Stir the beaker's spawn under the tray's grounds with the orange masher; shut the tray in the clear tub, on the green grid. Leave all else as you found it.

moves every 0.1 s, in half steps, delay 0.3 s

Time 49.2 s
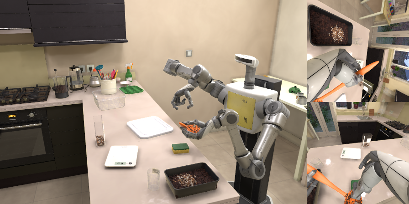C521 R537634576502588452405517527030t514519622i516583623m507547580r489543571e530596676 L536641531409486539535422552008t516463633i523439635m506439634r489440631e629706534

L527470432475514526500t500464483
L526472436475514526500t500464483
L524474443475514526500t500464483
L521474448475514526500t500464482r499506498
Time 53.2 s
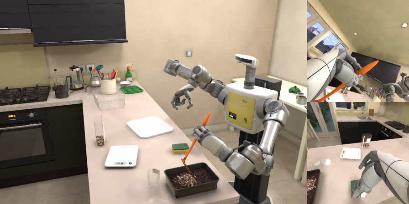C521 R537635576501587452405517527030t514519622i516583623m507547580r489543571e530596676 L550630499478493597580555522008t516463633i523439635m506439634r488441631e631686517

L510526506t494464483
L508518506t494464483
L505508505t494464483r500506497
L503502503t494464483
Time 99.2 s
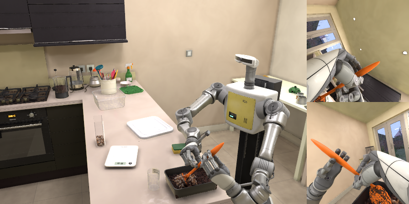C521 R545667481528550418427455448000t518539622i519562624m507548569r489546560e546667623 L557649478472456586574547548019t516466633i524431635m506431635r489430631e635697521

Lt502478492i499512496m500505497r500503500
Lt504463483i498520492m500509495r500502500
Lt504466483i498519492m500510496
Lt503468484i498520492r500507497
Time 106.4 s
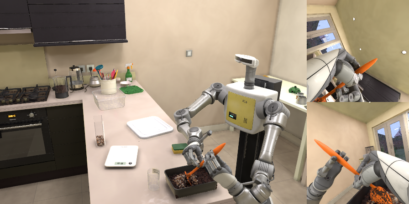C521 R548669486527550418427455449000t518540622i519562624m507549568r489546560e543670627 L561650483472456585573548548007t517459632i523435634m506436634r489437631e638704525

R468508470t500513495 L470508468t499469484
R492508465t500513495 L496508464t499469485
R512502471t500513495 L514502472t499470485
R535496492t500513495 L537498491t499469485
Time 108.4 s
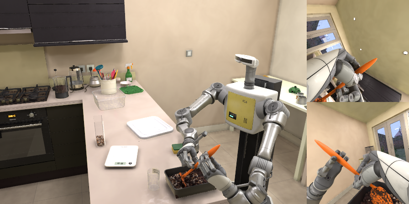C521 R543669482528550418427455448000t518540622i519562624m507549568r489546560e546668624 L556650479472456585573548548007t517459632i523435634m506436634r489437631e634697522

R474488531t499513495 L474488531t498469485
R449488512t500513495 L451488510t498469485
R438492492t500513495 L438494492t498469485
R447500476t500513495 L447502476t498469485
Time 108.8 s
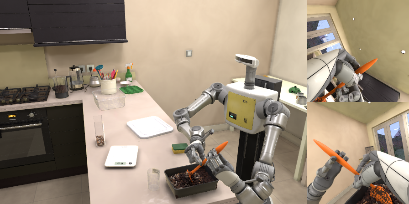C521 R550668489527550418427455449000t518540622i520562624m507549568r489546560e542670629 L563650486472456585573548548007t517459632i523436634m506436634r489437631e640707527

R465508467t500513495 L465508467t498469485
R510504483t500513495 L512504481t497469485
R555492508t500513495e504504499 L557492507t497469485
R558464519t500513495 L560466519t497469485m499508497
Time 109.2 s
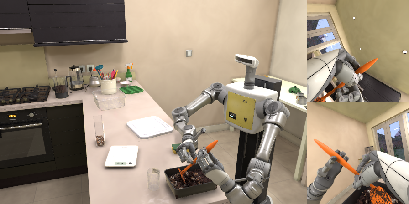C521 R539668487528550418427455448000t518540622i520562624m507549568r489546560e541668629 L552649484473456586573548548007t517459632i523436634m506436634r489437631e632699525

R530438513t500513495 L532438515t497469485
R505446505t500513495 L505446505t497469485
Rt500513495 Lt497469485
Rt500513495 L498496500t497469485
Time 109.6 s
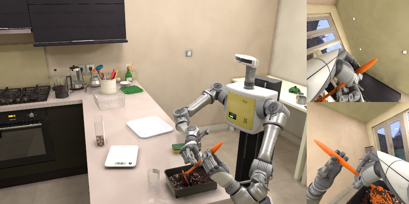C521 R546666486528550418427455448000t518540622i520562624m507549568r489546560e542668627 L559648483472456585573548548007t517459632i523436634m506436634r489437631e636702525

R501496504t500513495 Lt497469484
Rt500513495 Lt497469484
Rt500513495 Lt497469485
Rt500513495 Lt496469485
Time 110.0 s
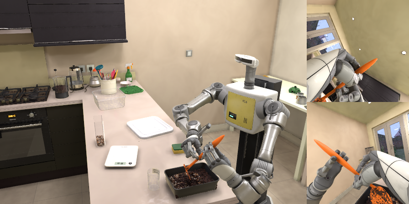C521 R546660486528550418427455448000t518540622i520562624m507549568r489546560e541663627 L559642483472456586573548548007t517459632i523436634m505436634r489437631e636701524

Rt500513495 Lt496469485
Rt500513495 Lt496469485
R501496506t500513495 Lt496469485
Rt500513495 Lt496469485
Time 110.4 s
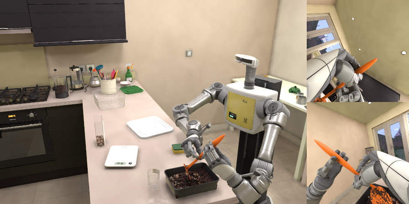C521 R546660486528550418427455448000t518540622i520562624m507549568r489546560e541663627 L559641483472456585573548548007t517459632i523436634m505436634r489437631e636701524

Rt500513495 Lt496469485
R488496503t500513495 L488496503t496469485
R455490500t501513495 L457492500t496470485i499519492
R425492497t501513495 L425494497t496470485
R410506494t501513495 L412506494t496469485
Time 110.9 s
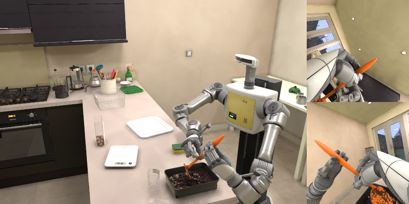C521 R546660486528550418427455448000t518540622i520562624m507549568r489546560e541663627 L559641483472456585573548548007t517459632i523436634m505436634r489437631e636701524

R423522496t501513495 L425524495t495469485
R458536498t501513495 L461536499t495470485
R503538505t501513495 L503538505t495470485
R546524514t501513495e506536507 L548524513t495470485
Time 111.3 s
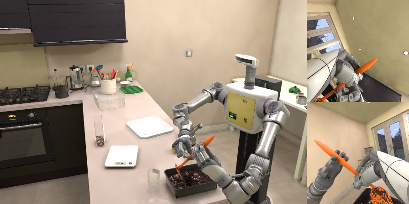C521 R534660485528550418427455448000t518540622i520562624m507549568r489546560e541661627 L546642482473456586573548548007t517459632i524436634m505436634r489437631e628690522

R575506521t501513495e497526513 L576506519t495469485
R588494522t501513495e496516511 L588494522t495469485e558578517
R574482517t501513495e499504502 L574482517t495470485
R534466506t501513495e497478495 L536466506t495470485
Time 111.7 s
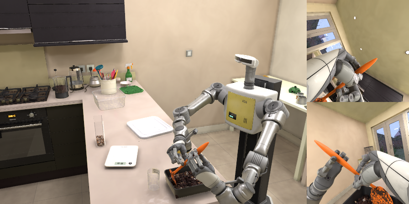C521 R532667485528550418427455448000t518540622i520562624m507549568r489546560e542667627 L544649481473456585573548548007t517459632i524436634m505436635r489437631e627690522

R517456504t501513495 L519456504t495470485
R548462520t501513495 L548462520t495470485
R590480540t501513495e492504510 L591480538t495470485
R611500552t501513495e497524513 L612500549t495470485
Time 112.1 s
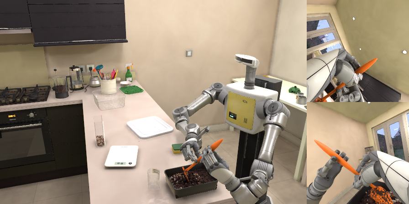C521 R545664488527550418427455449000t518540622i520562624m507549568r489546560e541667629 L558646484472456585573548548007t517459632i524436634m505436635r489437631e637703525

R593518546e503534512 L595518547t495470485
R550538527e510542506 L552536529t494470485m500508496
R501542504500498500500e509534504 L503542505t494470485
R455528484e506514499 L457528483t494470485
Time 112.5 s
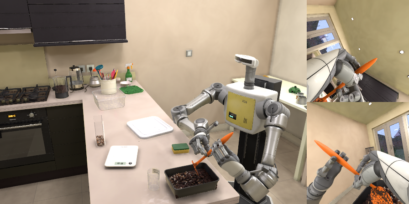C521 R560660494527550418427455449000t518540622i520562624m507549568r489546560e539666631 L572642490472456585573547548007t517459632i524436634m505436635r489437631e646712528

R430508473e503494493 L432508473t494470485
R419492470e503482487 L423494469t494470485
R432480473e504474483 L436482474t494470485r500506498
R470462487e499464486 L473464488t494470485
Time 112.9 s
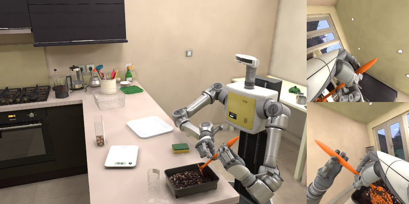C521 R563667495528550418427455448000t518540622i520562624m507549568r489546560e541672632 L575649491472456585573547549007t517459632i524436634m506436634r489437631e649716532

R486454491 L488454491t494470485
R459458475 L459458473t494470485
R422474459 L424476456t494470484
R412498459 L414500457t494470484
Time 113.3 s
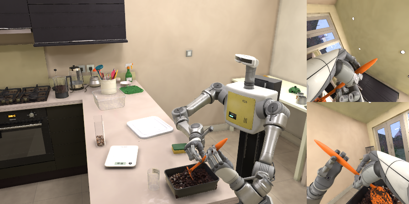C521 R550664489528550418427455448000t518540622i520562624m507549568r489546560e540667630 L563646486473456586574548548007t517459632i524436634m506436634r489437631e640706527

R422512467 L424514465t494470485
R448520479 L450520481t493470485e461390466
R478530493 L479530497t493470485e480420476
R508534506 L508534508t493470485e505494495
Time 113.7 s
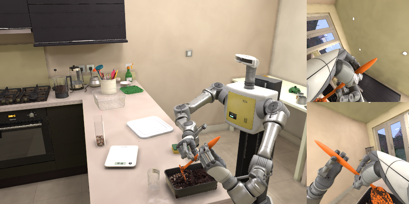C521 R538660482528550418428455448000t518540622i520562624m507549568r489546560e543661624 L551642478473456586574548548007t517459632i524436634m506436634r489437631e631690520

R535520518 L537520518t493470485e526568514
R553506524e490524519 L556506528t493470485e538600530
R567494531e485516522 L568494535t493470485
R571488532e486512520 L570488535t493470485i499518492
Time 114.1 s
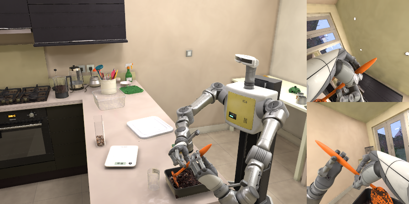C521 R532666479528550418428455448000t518540622i520563624m507549568r489546560e548664620 L545648475473456585573548548007t517459632i524436634m506437634r489438631e627678516

R542472523e488492509 L545474524t493470485
R514458509e491470498 L515458511t493470485
R533458511e493472497 L533456511t493470485i496515493
R579472520e500494498 L579470520t493470485i496515494r500507497
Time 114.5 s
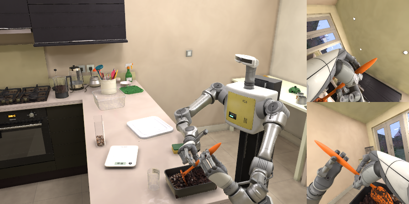C521 R544666484527550418427455449000t518540622i520563624m507549568r489546560e544668626 L557648480472457586573548548007t517459632i525436634m506437634r489437631e636699522

R613492525e509516496 L615492526t493470485
R616510522e518526490 L619510523t493470486i497517493
R575532515 L577532515t493470486
R524544507 L526544506t493470486
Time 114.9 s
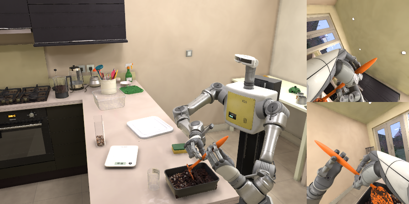C521 R552660486528550418427455448000t518540622i520562624m507549568r489546560e542664626 L565642483472456586574547548007t517459632i526436634m506437634r488437631e641704524

R468534495 L470534497t493470485
R434516489e499502502 L436516490t493468484i497519492m500509496
R417498487e492484502 L419498488t493468484
R418488491e492478500 L420488490t493468485
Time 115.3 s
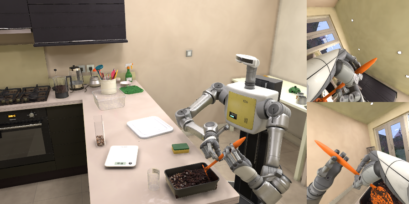C521 R569665489527550418427455448000t518540622i520562624m507549568r489546560e545671625 L581647485472456585573547549007t517459632i526436634m506437634r488438631e651714528

R451470499e491472496 L452470497t493468485i495518493
R489456507e489466498 L489454507t493468485
R511462510 L511462510t493468484
L510480508t493468484i497520491
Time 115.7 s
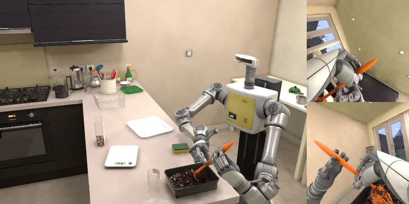C521 R554667486528550418428455448000t518540622i520562624m507549568r489546560e544669626 L567649482473456586574548548006t517459632i527436634m506437634r488438631e642706525

L503496503t493468484
Lt493468484
Lt493468484i496519492m500509497
Lt493468484
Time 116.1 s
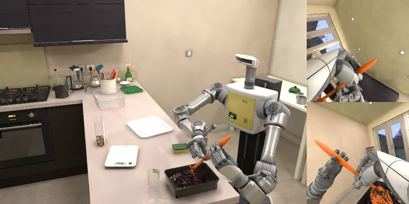C521 R553661487528550418428455448000t518540622i520562624m507549568r489546560e542664627 L566642483472456586573548548006t517459632i525436635m506437634r488438631e641705524

Lt493468484
L502496501t493468484
Lt493468484i497520491
Lt493468484m500509496
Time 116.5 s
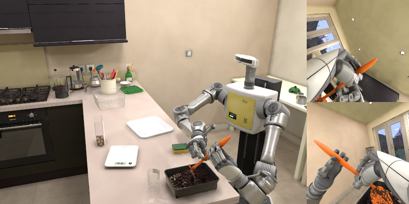C521 R553661486528550418427455448000t518540622i520562624m507549568r489546560e542664627 L565643483472456586574548548006t517459632i525436635m506437635r488438631e641705524

Lt493468484i496519492
Lt494467484i495518492
R481492505 L482492504t494467484
R442484506 L444482505t493468484i496519491
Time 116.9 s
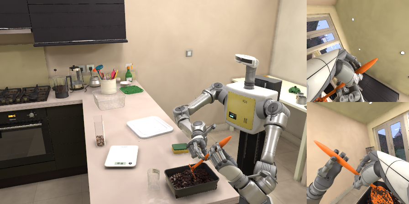C521 R553661486528550418427455448000t518540622i520563624m507549568r489546560e542664626 L565643483472456585574548548006t517459632i527437634m506437635r488438631e641704524

R411480505 L413480504t493468484
R400488503 L402488503t494468484i496520491
R414502500 L416502499t494468484
R430516498 L434514497t494468484
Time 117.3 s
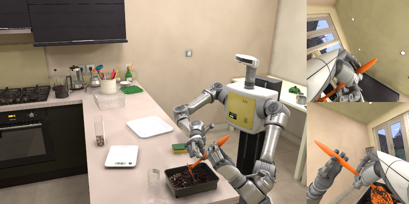C521 R548660486528550418428455448000t518540622i520562624m507549568r489546560e541663627 L561641483473456585573548548006t517459632i526436635m506437635r488438631e638702524

R452526497t504513496i501486493 L454526496t494467484
R475538500t504513496 L478538501t494467484
R503540505t504513496 L504538507t494467484
R530530513t504513495e506534507 L532526515t494468484
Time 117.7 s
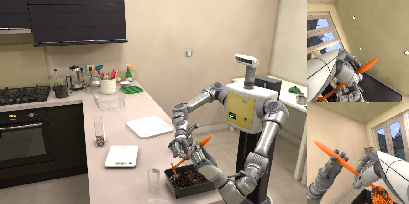C521 R530660486528550418428455448000t518540622i520562624m507549568r489546560e540661627 L543642482473456586574548548006t517459632i526437634m506437635r488438631e627688521

R549514515t504513495 L551512515t494467484
R557506505 L561504504t494467484r501506498
R546500487 L549498489t494467484
R522496470 L522494470t494467484
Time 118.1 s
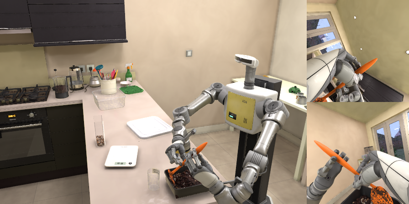C521 R529668486528550418428455448000t518540622i519562624m507549568r489546560e542667627 L542649482472456585574548548006t517459632i526437634m506437635r488438631e627689522

R490492467 L490490467t494467484r500507497
R464490480 L464488480t494467484
R455492502 L457490502t494467484
R464498523 L467496526t494467484
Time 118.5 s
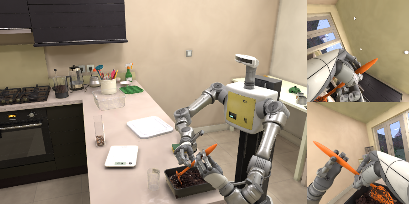C521 R538668483528550418428454448000t518540622i519562624m507549568r489546560e545669625 L551650480472456585574548548006t517459632i526437634m506437635r489437631e632694522

R485504534 L488504538t494467484r500506498
R513506538 L515506539t494467484
R534502531 L538502530t494467484
R544500512e501512504 L548498511t494467484
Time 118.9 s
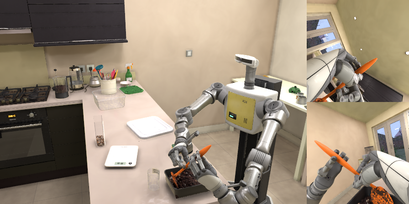C521 R531667481528550418428455448000t518540622i519562624m507549568r489546560e546666623 L543649478473456586574548548006t517459632i526437634m506437635r489438631e627682518

R538496489e518502479 L540496488t494467484
R517494469e530490462 L517492469t494467484
R490490467e532482460 L490488467t494467484i495520491r500507497
R464488480e523480468 L464486480t494467484
